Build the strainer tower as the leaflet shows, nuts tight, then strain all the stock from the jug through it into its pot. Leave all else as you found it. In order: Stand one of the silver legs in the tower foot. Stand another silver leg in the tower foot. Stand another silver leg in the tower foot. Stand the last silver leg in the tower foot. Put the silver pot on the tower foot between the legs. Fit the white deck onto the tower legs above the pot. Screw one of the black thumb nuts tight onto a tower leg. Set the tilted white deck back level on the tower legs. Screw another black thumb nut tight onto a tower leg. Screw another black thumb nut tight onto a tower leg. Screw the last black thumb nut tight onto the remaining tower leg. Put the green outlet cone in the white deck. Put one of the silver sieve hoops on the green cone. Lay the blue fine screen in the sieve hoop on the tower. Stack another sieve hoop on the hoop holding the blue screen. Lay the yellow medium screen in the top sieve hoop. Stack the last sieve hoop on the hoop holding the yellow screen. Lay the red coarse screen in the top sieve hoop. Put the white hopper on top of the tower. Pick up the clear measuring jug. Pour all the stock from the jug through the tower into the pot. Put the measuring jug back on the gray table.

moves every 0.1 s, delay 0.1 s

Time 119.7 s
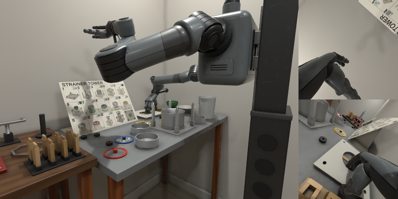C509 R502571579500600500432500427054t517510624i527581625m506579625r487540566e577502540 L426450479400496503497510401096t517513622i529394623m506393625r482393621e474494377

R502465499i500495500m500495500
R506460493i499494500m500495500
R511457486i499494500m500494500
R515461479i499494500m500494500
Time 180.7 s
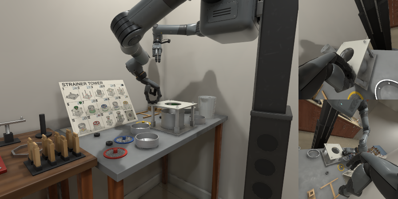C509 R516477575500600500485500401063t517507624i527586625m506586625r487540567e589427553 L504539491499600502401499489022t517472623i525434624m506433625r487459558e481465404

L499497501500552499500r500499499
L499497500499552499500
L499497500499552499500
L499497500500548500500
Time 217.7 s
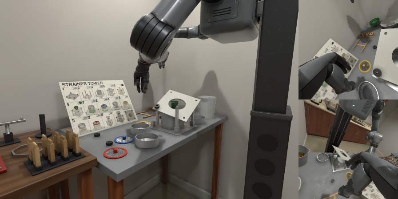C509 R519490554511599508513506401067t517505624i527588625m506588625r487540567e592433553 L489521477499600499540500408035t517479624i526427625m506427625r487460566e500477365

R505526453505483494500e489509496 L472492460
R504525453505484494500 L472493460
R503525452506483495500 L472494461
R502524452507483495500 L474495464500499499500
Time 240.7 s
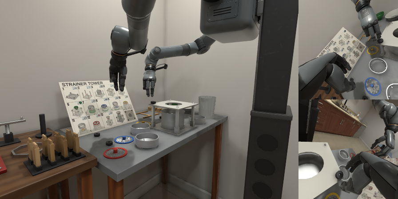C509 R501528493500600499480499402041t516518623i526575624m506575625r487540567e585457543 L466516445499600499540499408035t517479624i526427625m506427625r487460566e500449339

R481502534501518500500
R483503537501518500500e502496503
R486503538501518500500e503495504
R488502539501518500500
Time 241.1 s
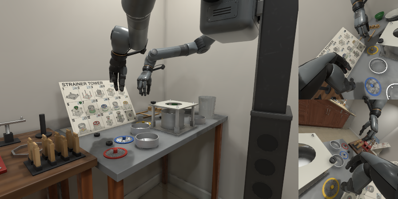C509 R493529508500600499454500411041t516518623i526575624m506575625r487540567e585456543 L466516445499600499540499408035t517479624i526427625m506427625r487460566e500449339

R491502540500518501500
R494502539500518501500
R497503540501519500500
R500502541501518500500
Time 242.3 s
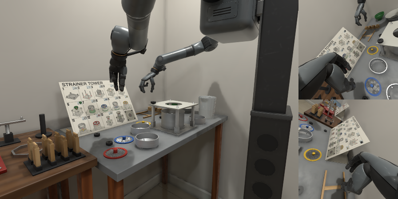C509 R496531559501600500404501473041t516518623i526575624m506575625r487540567e599452549 L466516445499600499540499408035t517479624i526427625m506427625r487460566e500449338

R508500513500507500500
R504500506500503500500
hold
hold
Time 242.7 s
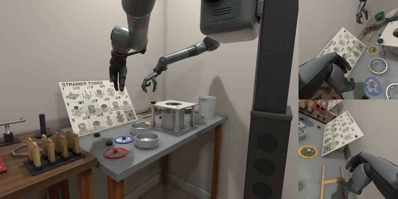C509 R499531564501600500402501482041t516518623i526575624m506575625r487540567e603451549 L466516445499600499540499408035t517479624i526427625m506427625r487460566e500449339

hold
B492500500
B477500500
B462500499
B455500499
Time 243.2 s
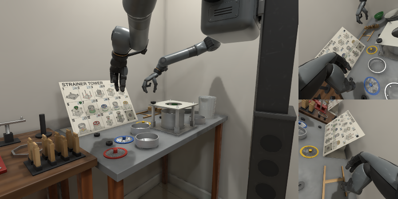C509 R501533562501600500402501482041t516518623i526575624m506575625r487540567e606451547 L468516444500600498540499408035t517479624i526427625m506427625r487460566e503449336

B456500499
B463500500
B478500500
hold
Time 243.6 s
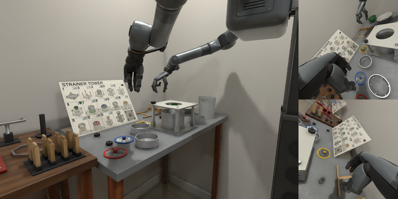C509 R519530549500600501402500482041t516518623i526575624m506575625r487540567e621451535 L486515430499600499540500408035t517479624i526427625m506427625r487460566e518449325

hold
hold
hold
hold
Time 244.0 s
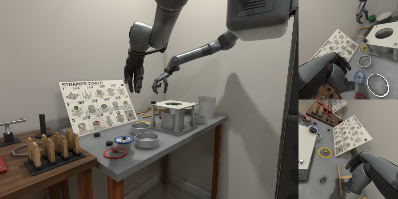C509 R517532550501600500402501482041t516518623i526575624m506575625r487540567e623451534 L484516432500600499540499408035t517479624i526427625m506427625r487460566e519449324

hold
hold
hold
hold
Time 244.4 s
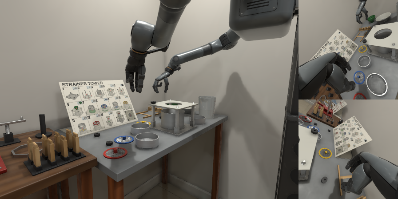C509 R519531548500600500402501482041t516518623i526575624m506575625r487540567e623451534 L486515430499600499540500408035t517479624i526427625m506427625r487460566e519449324

hold
L494508500500497500500t500505500i500495500m500495500
L485518500500493500500
L477529503500490500500t500505500
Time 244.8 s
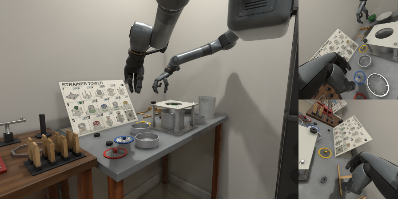C509 R518531549501600500402501482041t516518623i526575624m506575625r487540567e623451534 L484517431500600499542499409037t517480624i526426625m506427625r487460566e519450325

L472539505500488501500m500498500
L471543506501487501500
L472545504501486501500
L472545503500485501500
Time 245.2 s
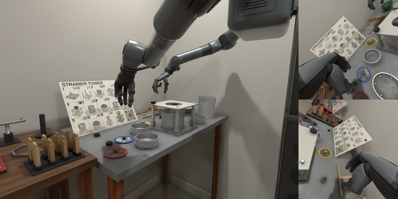C509 R518532549501600500402501482041t516518623i526575624m506575625r487540567e623451534 L473533433500600499557499418046t517484624i526422625m506422625r487460566e521464332

L472544502500485501500
L473542500501487501500
L474538499501488501500
L479529497500490501500
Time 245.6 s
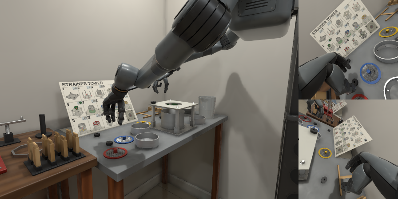C509 R519531549501600500402501482041t516518623i526575624m506575625r487540567e623451534 L461552433501600500573499431046t517484624i526422625m506422625r487460566e524477344

L486520497500493501500
L493510497500496501500
hold
hold
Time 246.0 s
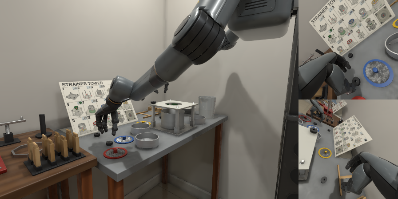C509 R518532549501600500402501482041t516518623i526575624m506575625r487540567e623451534 L454562432501600500580499440046t517484624i526422625m506422625r487460566e526482352

hold
hold
L501507500
L501515500
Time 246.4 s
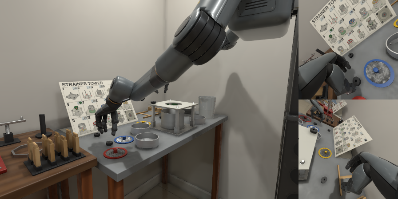C509 R518531549501600500402501482041t516518623i526575624m506575625r487540567e623451534 L454562432500600500580500440046t517484624i526422625m506422625r487460566e526482352

L500518500
L500517500501501501500
L500516499
L500514499500500500500
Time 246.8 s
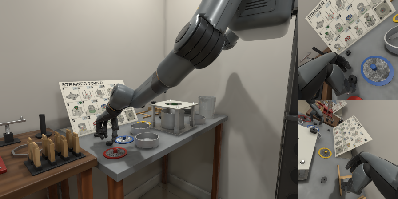C509 R518531549501600500402501482041t516518623i526575624m506575625r487540567e623451534 L455570432500600500579500439046t517484624i526422625m506422625r487460566e527484355

L500507500
hold
hold
hold
L500501500
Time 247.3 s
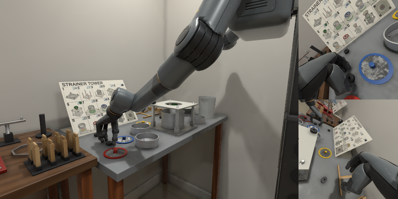C509 R518531549501600500402501482041t516518623i526575624m506575625r487540567e623451534 L455573432500600500580500439046t517484624i526422625m506422625r487460566e528485357

L500503500
L500505500
L500505500
L500505499
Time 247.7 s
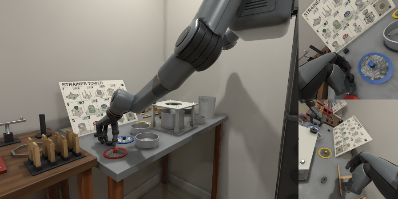C509 R518531549501600500402501482041t516518623i526575624m506575625r487540567e623451534 L455574432500600500579501439046t517484624i526423625m506422625r487460566e528486358

L500500499
hold
L500500500
hold
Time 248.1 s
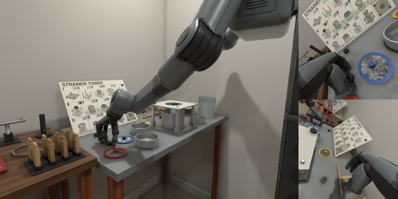C509 R518532549501600500402501482041t516518623i526575624m506575625r487540567e623451534 L455574432500600500580501439046t517484624i526423625m506422625r487460566e528486358

hold
hold
L500499499
L499498499
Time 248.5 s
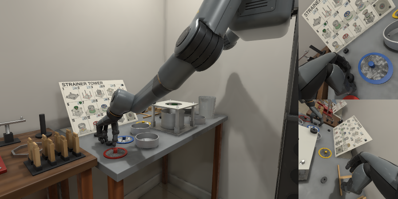C509 R519531549501600500402501482041t516518623i526575624m506575625r487540567e623451534 L455574432500600500580500439046t517484624i526422625m506422625r487460566e528486358

hold
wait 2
Lt500494500i499506500m500506500
Lt500488500i499511500m500511500
Lt500488500i499513500m500512500
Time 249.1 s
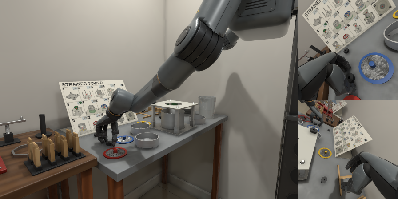C509 R518531549501600500402501482041t516518623i526575624m506575625r487540567e623451534 L455573432500600500580500439044t517484624i526423625m506423625r487460566e528486358

Lt500499500i500502500m500501500
Lt500495499i500503499m500503499r500500499
Lt501490497i500504498m500504498r500500497
Lt501486497i499508498m500507498
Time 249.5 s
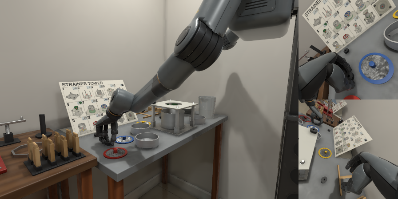C509 R518531549501600500402501482041t516518623i526575624m506575625r487540567e623451534 L455573432500600500580500439025t517474623i525433625m506432624r487460566e528486358

Lm500506498r500500497
L501495500t501490498r500500497
L501486500r500500497
L502482501r500500497
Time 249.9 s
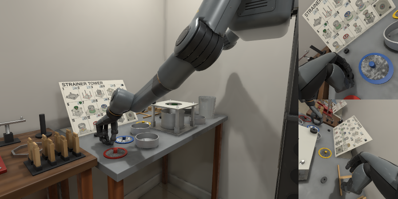C509 R518531549501600500402501482041t516518623i526575624m506575625r487540567e623451534 L455573432500600500580500439022t517472623i525434624m506433624r487460562e528485357

L505482502r500500497
L513485505
L523488510
L533489514500501500500r500499498
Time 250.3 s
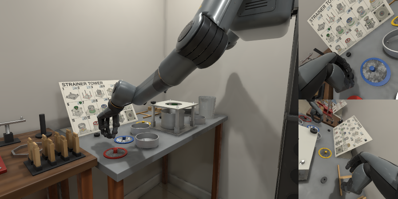C509 R518531549501600500402501482041t516518623i526575624m506575625r487540567e623451534 L457565433500600500580501440022t517472623i525434624m506433624r487460559e529484353

L540488517500504500500
L545486518500506500500
L546485517500508499500r500498499
L545483517500510499500
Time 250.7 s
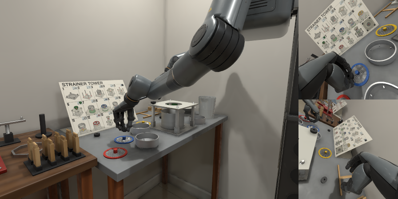C509 R518531549501600500402501482041t516518623i526575624m506575625r487540567e623451534 L474559440499600500577501436022t517472623i525434624m506433624r487459557e536487349

L544482517500510499500e505498492
L544481517500510499500e503498494
L543480516500510500500e504499495
L543478516500510500500
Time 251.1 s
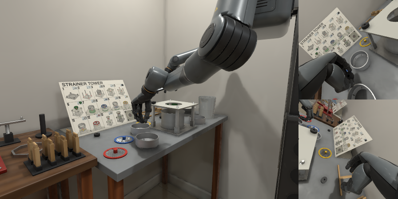C509 R518531549501600500402501482041t516518623i526575624m506575625r487540567e623451534 L495550448499600500565501424022t517472623i525434624m506433624r486457556e540486345

L543477517500510499500
L543476516500510499500
L542476516500510499500
L539477514500509500500
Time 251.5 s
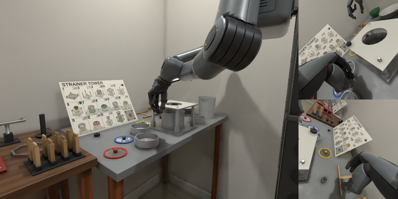C509 R518531549501600500402501482041t516518623i526575624m506575625r487540567e623451534 L514540455500600500553501415022t517472623i525434624m506433624r486457556e542487346

L534479513500508500500
L528485510500507499500
L521493507500505499500
L512499504500503500500
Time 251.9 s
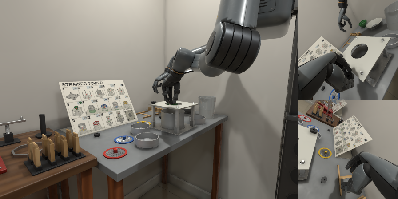C509 R518531549501600500402501482041t516518623i526575624m506575625r487540567e623451534 L527532460499600501544501410022t517472623i525434624m506433624r486457556e543488348

L505500502
hold
hold
hold
hold
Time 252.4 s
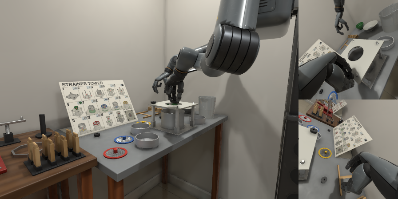C509 R518531549501600500402501482041t516518623i526575624m506575625r487540567e623451534 L530532461499600501542501409022t517472623i525434624m506433624r486457556e543489349

L505502503
L510504506
L510505506
L506505504
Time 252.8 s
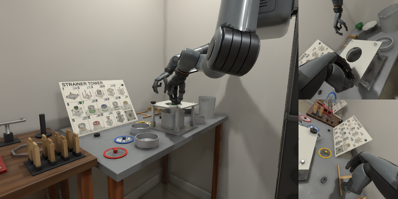C509 R518531549501600500402501482041t516518623i526575624m506575625r487540567e623451534 L533533463500600500542501409022t517472623i525434624m506433624r486457556e544490350

L503503502
hold
hold
L500501499
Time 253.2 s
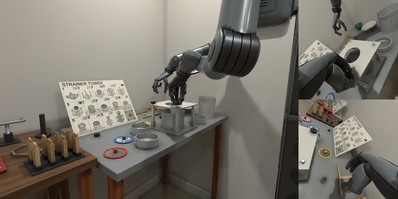C509 R518531549501600500402501482041t516518623i526575624m506575625r487540567e623451534 L534534464500600501542501409022t517472623i525434624m506433624r486457556e545490351

L501502499
L501502500
L500502501
L499502501
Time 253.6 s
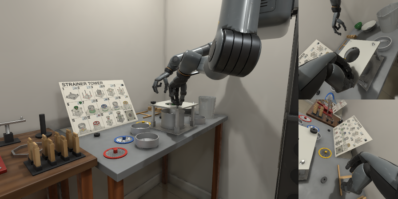C509 R518531549501600500402501482041t516518623i526575624m506575625r487540567e623451534 L534535464500600500542501409022t517472623i525434624m506433624r486457556e546490351

L499502501
L499502501
hold
L499502500
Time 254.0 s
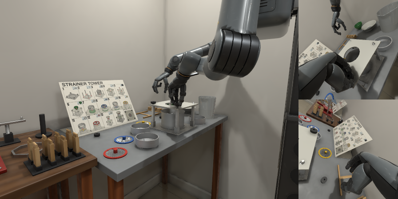C509 R518531549501600500402501482041t516518623i526575624m506575625r487540567e623451534 L534536464500600500542501409022t517472623i525434624m506433624r486457556e546491352

L500503500
L500504499
L501504499
L500504500
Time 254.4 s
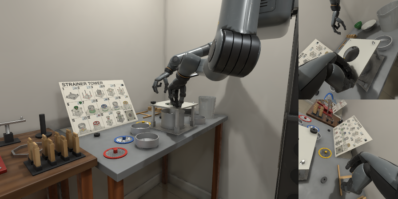C509 R518531549501600500402501482041t516518623i526575624m506575625r487540567e623451534 L534537464500600501542501409022t517472623i525434624m506434624r486457556e546491352

L500505500
L500500500
hold
L500500500
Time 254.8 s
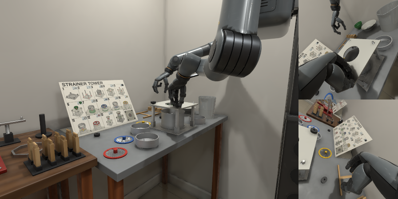C509 R519531549501600500402501482041t516518623i526575624m506575625r487540567e623451534 L534537464499600501542501409022t517473623i525434624m506434624r486457556e546491352

hold
hold
hold
L500500499500504500500
L500501499500518499500
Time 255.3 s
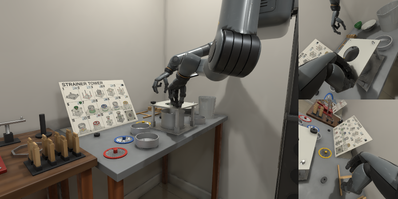C509 R518531549501600500402501482041t516518623i526575624m506575625r487540567e623451534 L534537464500600501542501409022t517473623i525434624m506434624r486457556e546491352

L499501499499533499500
L498501499499542499500
L497502498500548499500
L497501498500550498500
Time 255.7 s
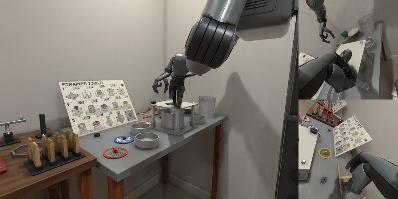C509 R519531549501600500402501482041t516518623i526575624m506575625r487540567e623451534 L534537464499600500500500400022t517473623i525434624m506434624r486457556e528483351

L497501498499551498500
L497501498499550499500
L498500499499551499500
L498499499499551498500
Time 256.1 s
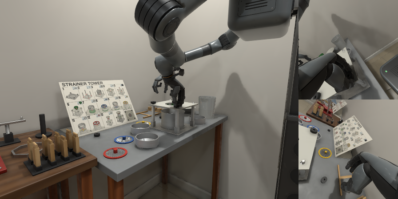C509 R519531549501600500402501482041t516518623i526575624m506575625r487540567e623451534 L534537464499600501431500427022t517473623i525434624m506434624r486457556e502466363

L498499500500552498500
L499498500500551498500
L499498500500551499500
L499498500500551499500
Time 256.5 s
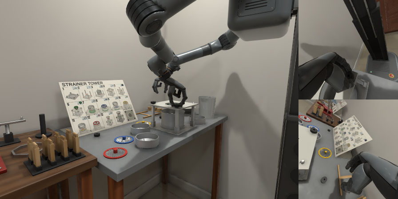C509 R518532549501600500402501482041t516518623i526575624m506575625r487540567e623451534 L534538464499600502400499495022t517472623i525434624m506434624r486457556e497460383

L499498501499551499500
L499498501499551499500
L499498500500551499500
L499499500500550500500
